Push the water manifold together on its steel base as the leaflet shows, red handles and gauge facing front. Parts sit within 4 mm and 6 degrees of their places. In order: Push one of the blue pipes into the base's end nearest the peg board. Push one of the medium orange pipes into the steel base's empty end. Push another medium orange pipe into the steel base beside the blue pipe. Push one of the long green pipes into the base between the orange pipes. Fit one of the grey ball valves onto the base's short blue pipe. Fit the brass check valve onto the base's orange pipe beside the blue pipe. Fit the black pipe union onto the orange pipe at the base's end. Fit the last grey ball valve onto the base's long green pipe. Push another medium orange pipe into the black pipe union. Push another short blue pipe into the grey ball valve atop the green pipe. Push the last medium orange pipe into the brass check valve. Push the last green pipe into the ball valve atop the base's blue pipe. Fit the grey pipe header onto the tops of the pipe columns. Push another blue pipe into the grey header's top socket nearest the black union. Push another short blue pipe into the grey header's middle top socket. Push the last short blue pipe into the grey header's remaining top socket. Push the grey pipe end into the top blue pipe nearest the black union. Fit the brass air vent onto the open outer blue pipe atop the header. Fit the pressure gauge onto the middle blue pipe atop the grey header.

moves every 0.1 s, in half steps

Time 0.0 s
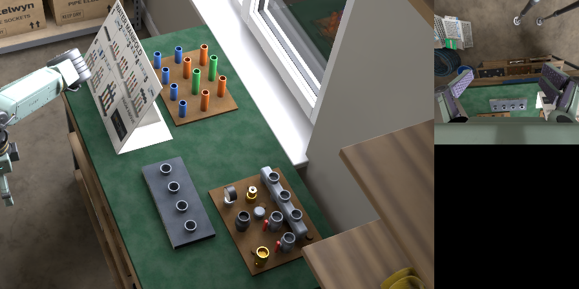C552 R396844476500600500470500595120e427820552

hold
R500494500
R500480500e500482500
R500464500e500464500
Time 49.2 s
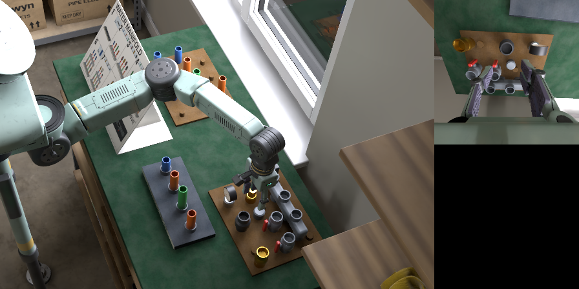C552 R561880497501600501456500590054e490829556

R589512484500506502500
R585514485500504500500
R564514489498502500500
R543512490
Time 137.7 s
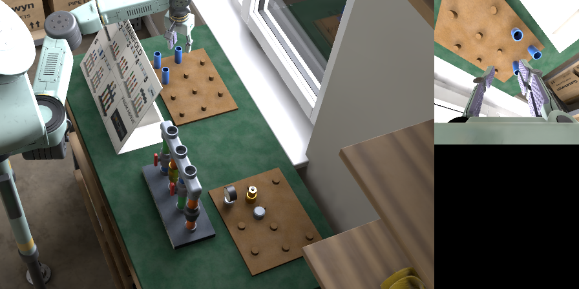C552 R500881647506599514410499544047e414835605

R496546591503492496500
R497546583504492499500
R498540559504494499500
R501530535
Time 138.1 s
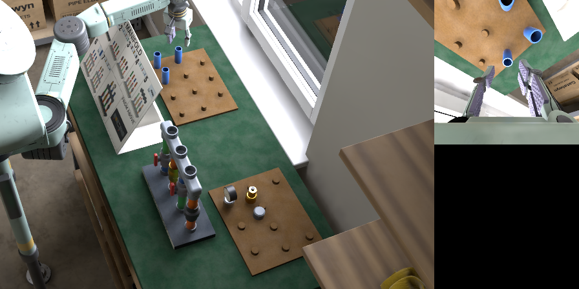C552 R499891663506599515408500539047e419840605

R501518516
hold
hold
hold
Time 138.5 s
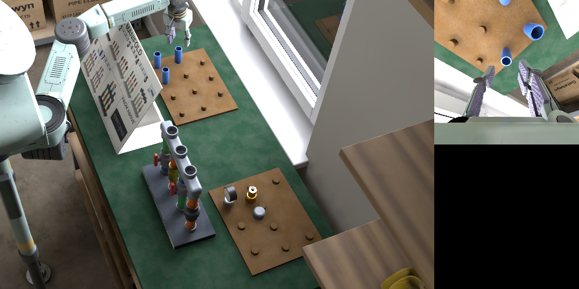C552 R499892664506599516408500539047e420841605

hold
Re498478498
Re501460496
Re502448492
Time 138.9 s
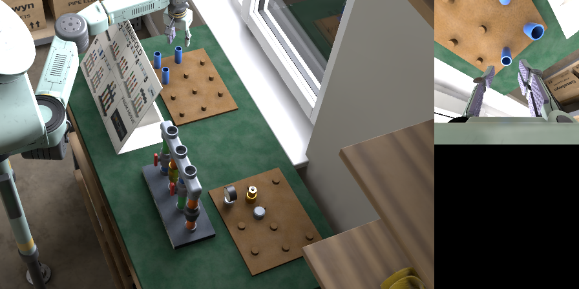C552 R499892664506598516408500539047e420837605

Re506450491
Re508450489
Re511452488
R500498500e513456486
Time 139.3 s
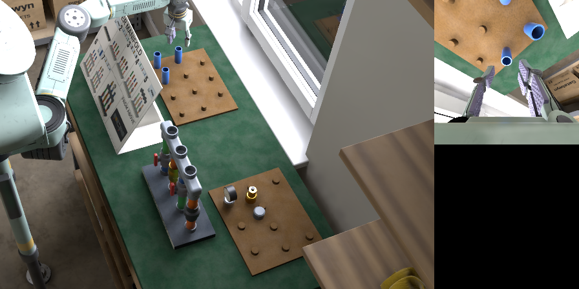C552 R499892664506598516408500539047e422826602

Re508474491
hold
hold
hold
R500520500
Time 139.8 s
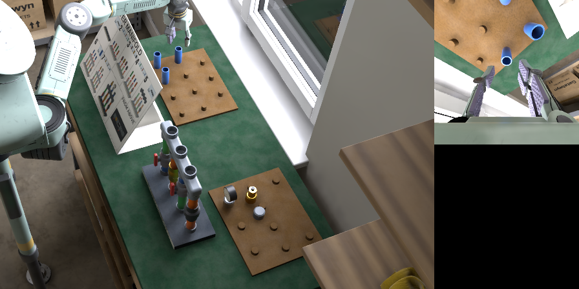C552 R500892664507598516408500539047e423823601

R500540500
R500552500
R500552498
R500542498
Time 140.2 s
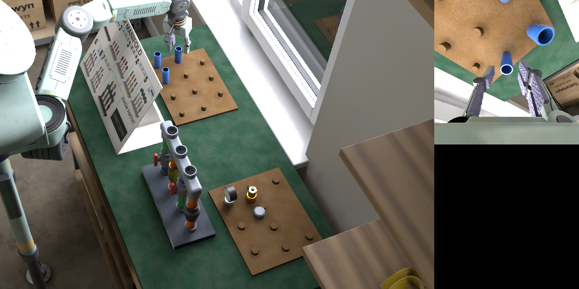C552 R500902664506599516408500539047e423828602

R500534500
R500518500
hold
hold
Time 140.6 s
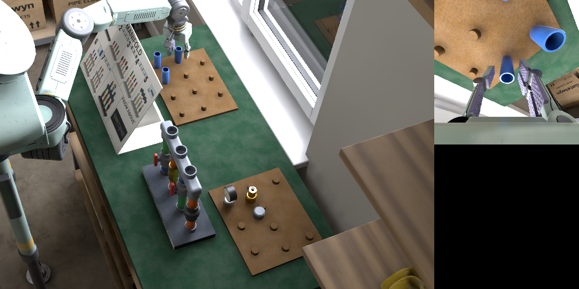C552 R500906664507598516408500539047e423830603

R500500500500498500460
R500500500500498500460
R500500500500500500460
R500500500500500500460
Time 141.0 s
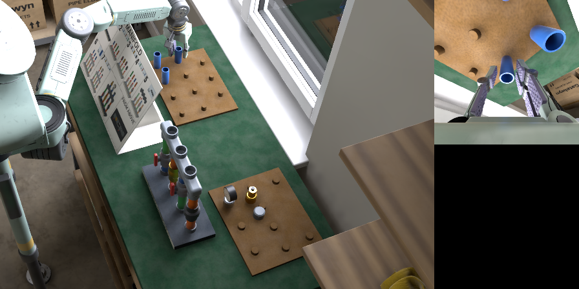C552 R500906664506598516408500539033e423830603

R500500500500500500463
hold
hold
hold
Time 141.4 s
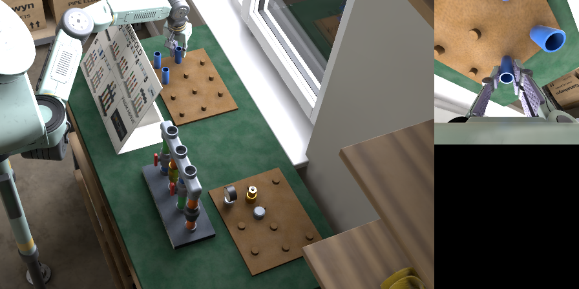C552 R500906664506598516408500539024e423830603

hold
hold
R500474500
R500448498
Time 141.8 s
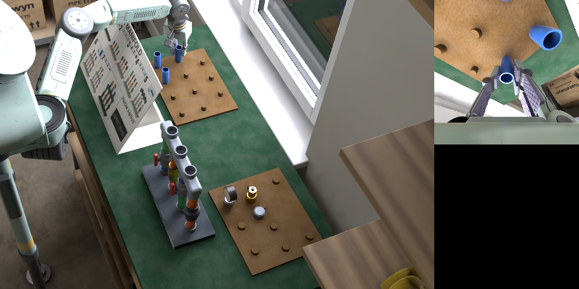C552 R500903664506598516408500539024e423829603

R502438480500502500500
R507442458498506500500
R510446433496508501500
R512444413496510501500e468478496
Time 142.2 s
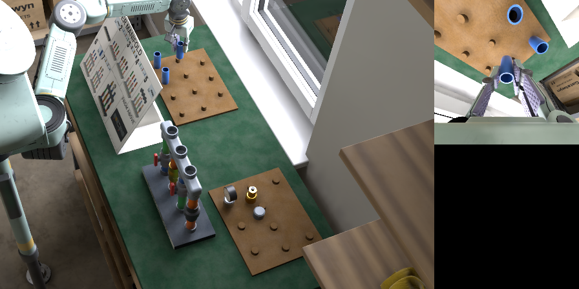C552 R501890653507599515409500543024e419820601

R513446405498512502500e467492499
R514450403496512501500e473500501
R514452401495514503500e481506502
R514454401495516503500e487504501
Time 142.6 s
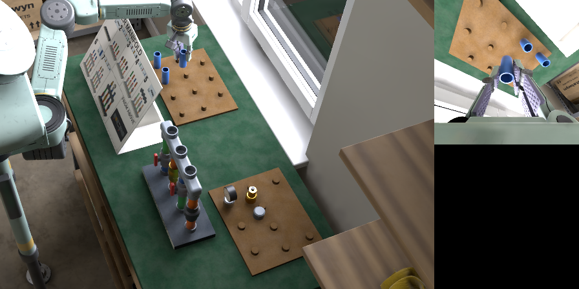C552 R504879632507599513414500551024e412819600

R515452399498518502500e492494498
R515454399498520500500e498504502
R512456400500524500500e500502500
R510460400500526500500
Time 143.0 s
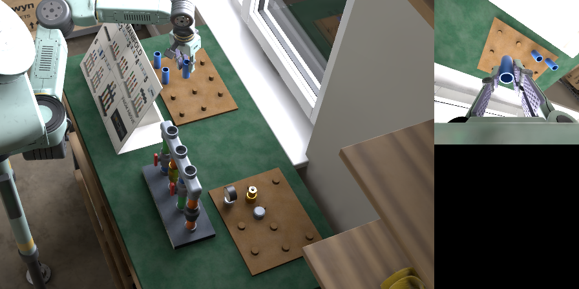C552 R507869610509599512424499565024e411818600

R511460398500526498500
R509458396500526498500e512506502
R507458397500524498500e520510504
R509460398498522498500
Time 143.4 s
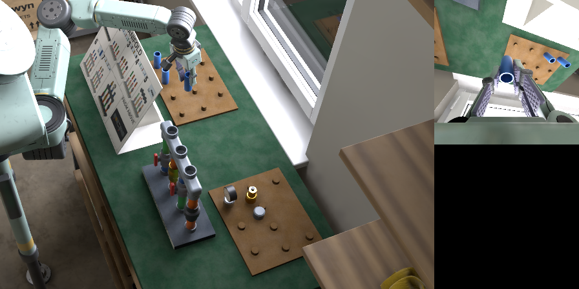C552 R508860588513598512437500578024e413817600

R509458396498520500500
R507456395500520500500
R507456397500520500500
R508454400498522500500
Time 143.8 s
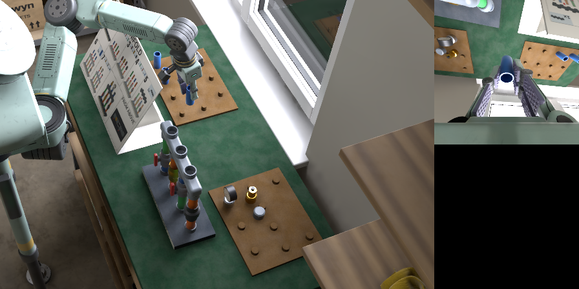C552 R510850565515598510449499586024e419811597

R509452398498524500500e559496492
R508456400498526500500e563502491
R507460397500526500500
R504464399500522500500
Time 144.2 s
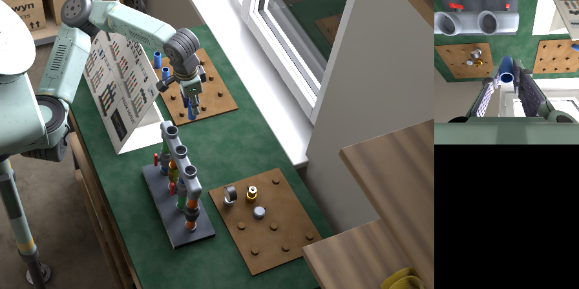C552 R511841543517598507466499594024e432809593

R501468394498520500500
R500474392498518500500e575494471
R500478392500516500500e579496465
R499482394500514502500e570484455
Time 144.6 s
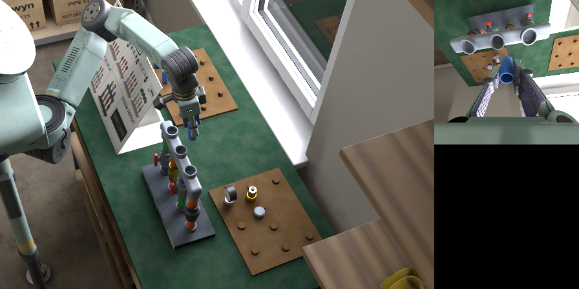C552 R511835519518598505479499598024e447805586

R499482396498514502500e577496453
R497486403498512500500e571498453
R499494426498508500500
R498498449498506500500
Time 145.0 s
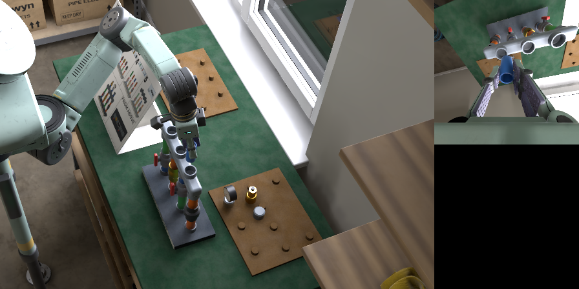C552 R511833500517598503486500599024e460802576

R499500473
hold
hold
hold
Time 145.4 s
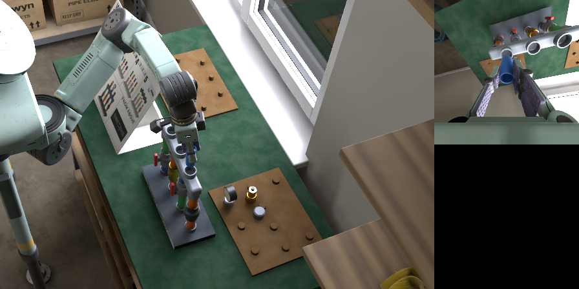C552 R511833498518598502487501599024e462802574

R500520500
R502540500502500500500
R502540500
R500530500
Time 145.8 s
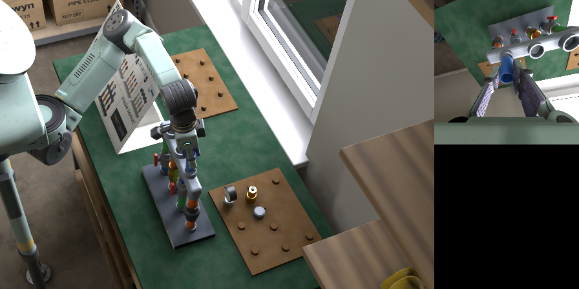C552 R511840498517598503487500599024e463804575

R500526502
R500526500
R500524500
R500520500
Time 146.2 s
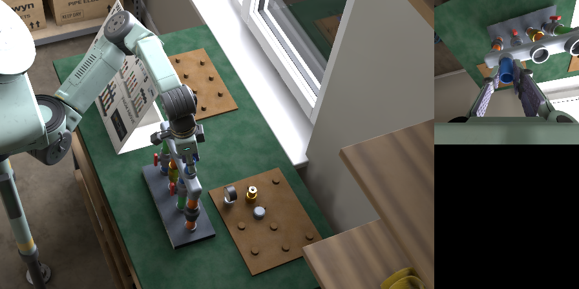C552 R511845499517598503487500599024e463806577

R500512500
hold
hold
R500504500500500502514
R500500500
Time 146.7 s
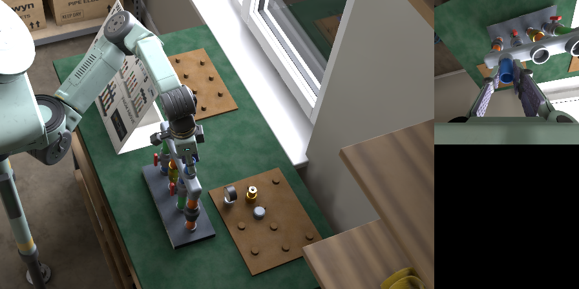C552 R511845498517598502487500599024e463807577

R500500500500500500500
hold
hold
hold
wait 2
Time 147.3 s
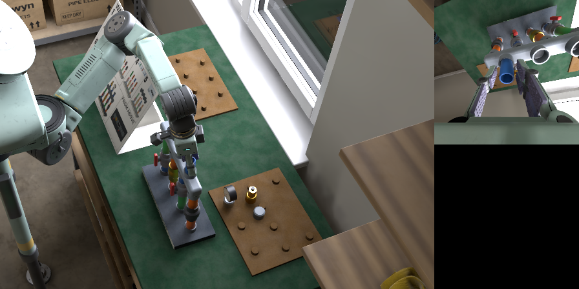C552 R511845498517598502487500599038e463807577

R500472500
R502446502
R499448516500498500500
R499462536500496500508
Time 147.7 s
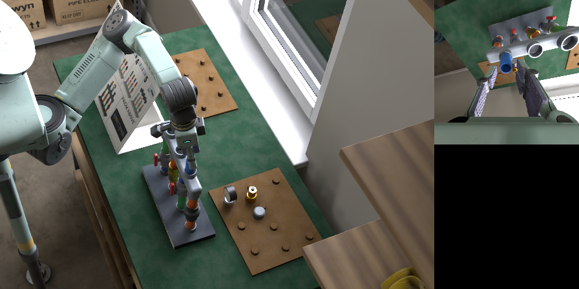C552 R511837500517598502487500599038e462804576

R499476565500490502500
R496484589498486502500
R497490604498484502500
R496496607500482502500
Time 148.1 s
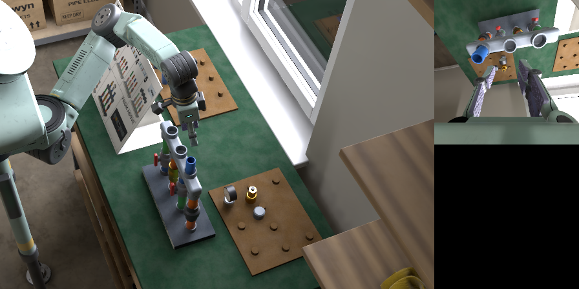C552 R510833517516599502478501598046e453808585

R496500607500480502500e439518540
R496504607500478502500
R498512610500474502500
R499522606499472504500
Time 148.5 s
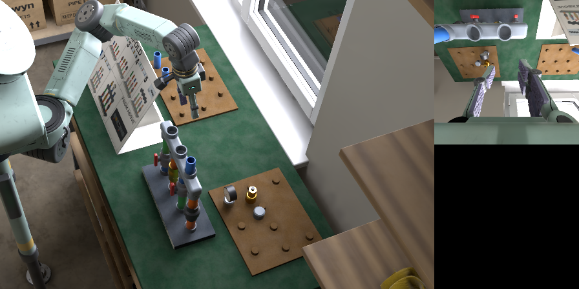C552 R510834541514599504462502592046e440813593

R498534600497468504500e432500521
R497542595497462504500e432494515
R493548594497460504500e443512517
R491552594497462504500
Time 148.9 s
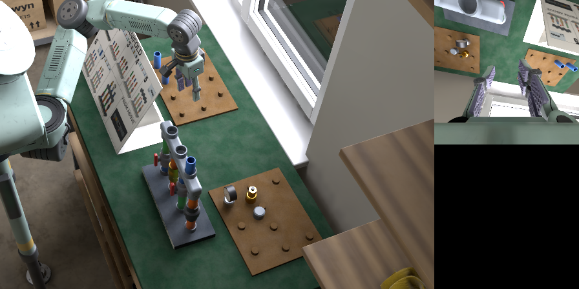C552 R509843562510599504439503579046e427815598

R490550598497462504500
R490544598495464505500
R492540598495464505500
R492540596495462505500
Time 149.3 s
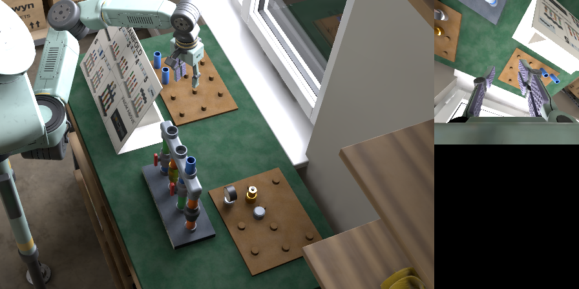C552 R507853584506600502419503559046e420821601

R492544596495460505500e480516506
R490548596495462505500e480496500
R483550591495466503500e478494499
R476554587497470504500
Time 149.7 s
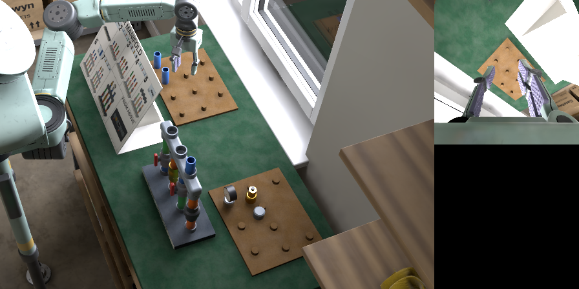C552 R504863604502600498406502534046e415822602

R470560586500474502500
R467562581502480500500
R463562578504480501500
R462564576502482500500
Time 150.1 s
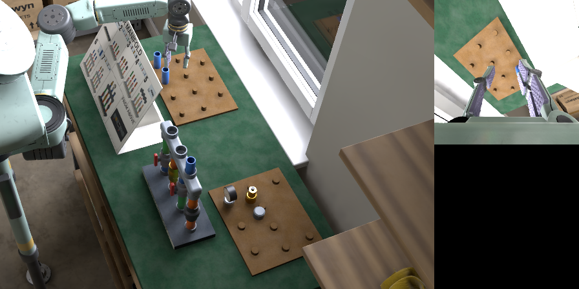C552 R497876622500600498401501517046e410829603

R465564572502484500500
R466560565504486501500
R473550550504488501500
R484536529502494500500
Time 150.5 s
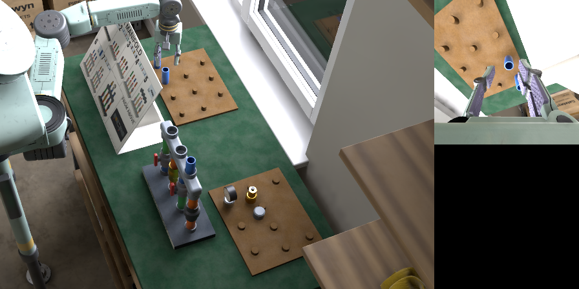C552 R490889636500600499400500506046e406835604

R493518513
R497506504
hold
hold
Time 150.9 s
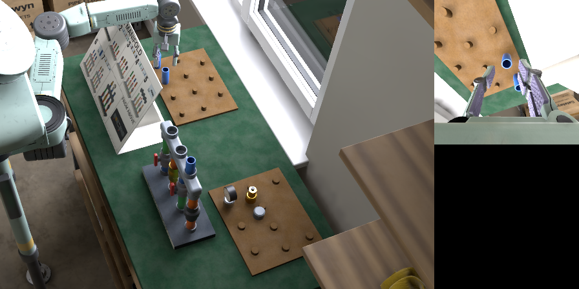C552 R489892638500600500400500505046e405837604

Re502484498
Re504454493
Re505434487
Re510430484
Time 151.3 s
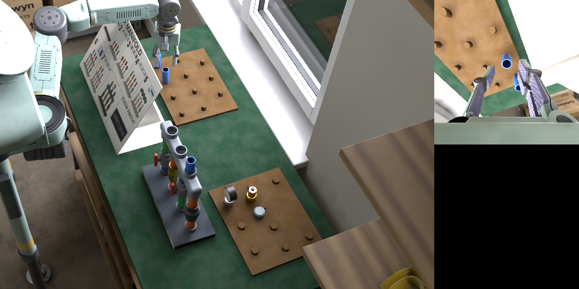C552 R489892638500600500400500506046e406828603

Re512430480
Re519436479
Re521440478
Re523442476
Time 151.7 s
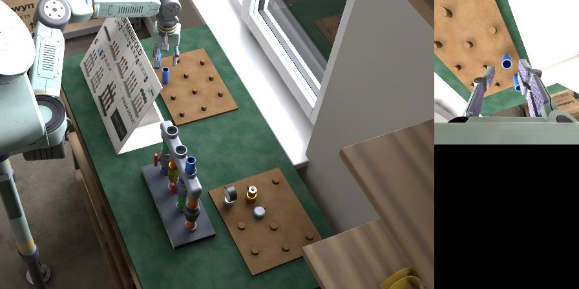C552 R489892638500600500400500505046e409814598

Re518460483
hold
hold
R500522500e496520509
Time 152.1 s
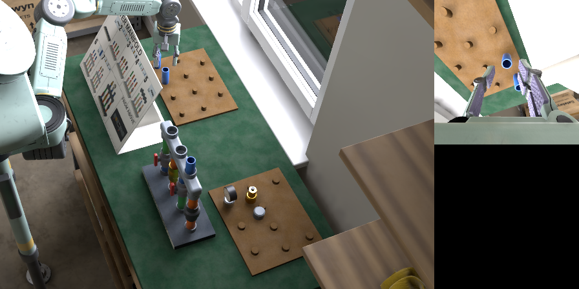C552 R489892638500600500400500505046e411809596

R500542500e492538517
R500552500500498500500e490548520
R500550500e490550520
R500542500e493536513
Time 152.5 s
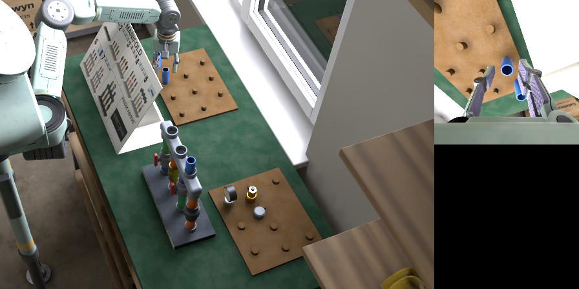C552 R489902638500600500400500505046e410819600

R500534500
R500520498
hold
hold
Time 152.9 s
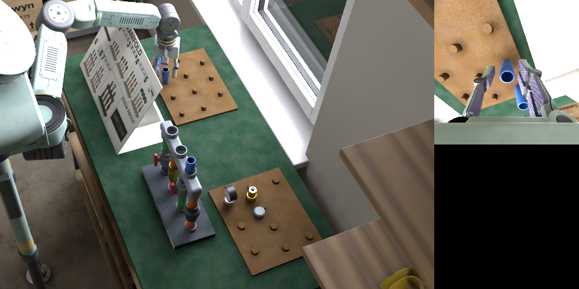C552 R489906638500600500400500505046e410822601

R500500502500500500460
R500500502500500500460
R500500500500500500460
R500500498500500500460
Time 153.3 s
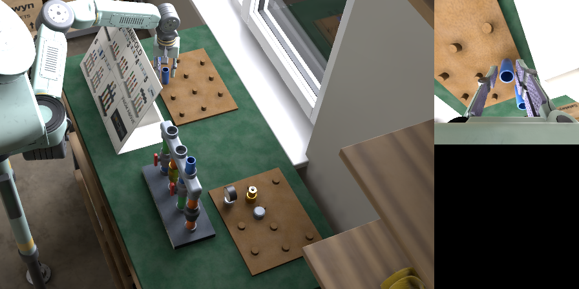C552 R489906638500600500400500505031e410822601

R500500500500500500465
hold
hold
hold
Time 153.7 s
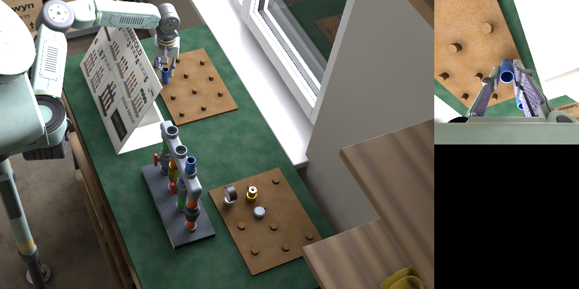C552 R489906638500600500400500505024e410822601

hold
hold
R500472500
R503448496e493488496
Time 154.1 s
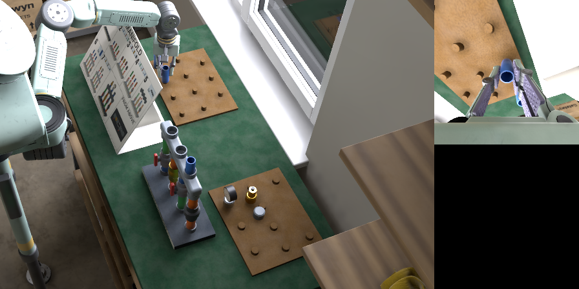C552 R489902638500600500400500505024e409821601

R510440482500504500500e492496498
R522448464498508502500e500506502
R536448442496512501500e510504502
R546444428494518501500e521494498
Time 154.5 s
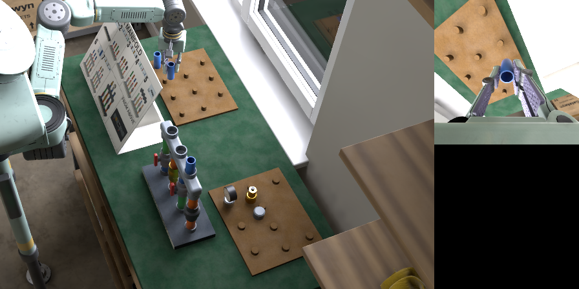C552 R495890628500600498401500512024e409820601

R548444418496520501500e524502501
R546442414496522501500e527498499
R537446412498524502500e526486495
R529446410498526500500e521496498
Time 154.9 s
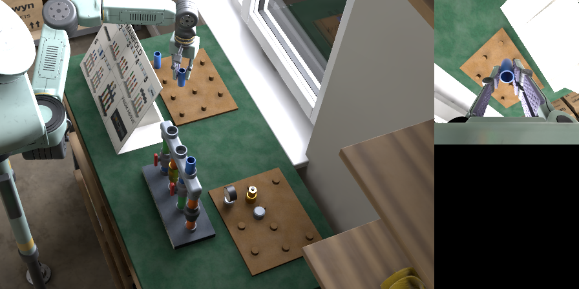C552 R504878609499600497404500529024e414818600

R521444406500530498500e515498499
R511446406502532498500
R508446402502532498500
R506446403502530500500
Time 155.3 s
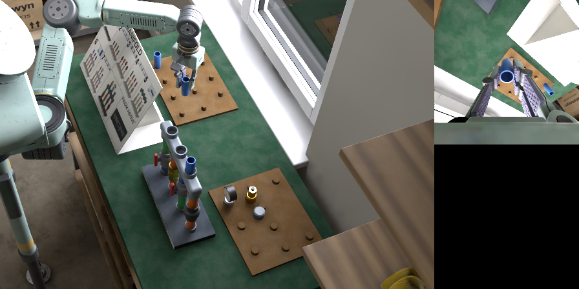C552 R506866589500600499414500550024e417815599

R508446402502530500500e526486493
R512446400500530498500e535500497
R513448405500530498500e540492492
R515446407502532498500
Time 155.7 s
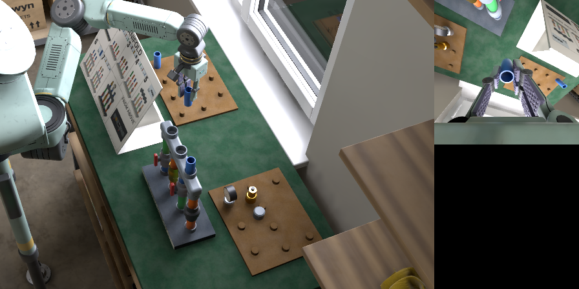C552 R509854568501600501427500569024e423812597

R513446405502532498500
R510448402500532498500
R502452402500528500500
R495454397498526500500
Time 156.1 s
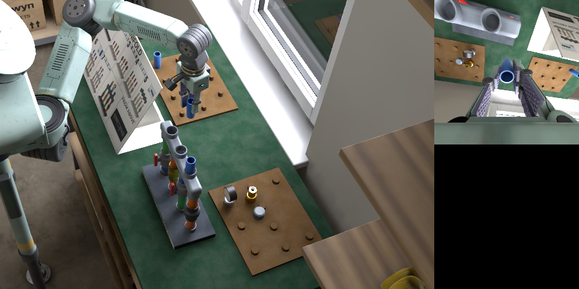C552 R510843546502600503445499583024e433806592

R488460398498522502500e553494478
R485462397498520502500e560498476
R483466403497518504500e549484469
R482470409497516504500e542476466
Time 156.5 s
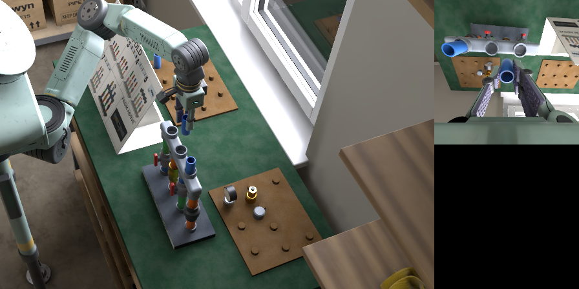C552 R506835524501600501458499591024e444803586

R484480427498512502500e542494474
R490490451498508502500e542514486
R497498477e527516495
hold
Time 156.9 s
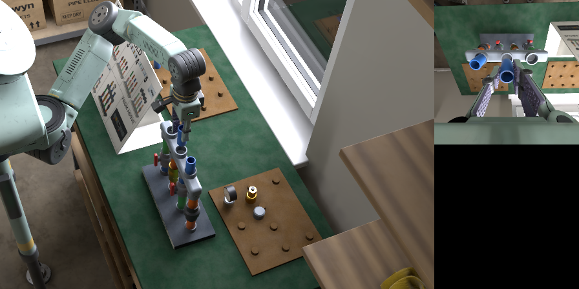C552 R505833515500600500462500593024e452803582

R500500500
hold
R500504500
R500520500
R500536500
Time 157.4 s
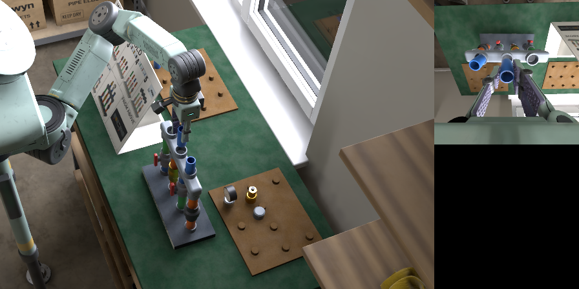C552 R505835515500600500462500593024e453804583

R500538500
R498532502
R498526500
R500524500
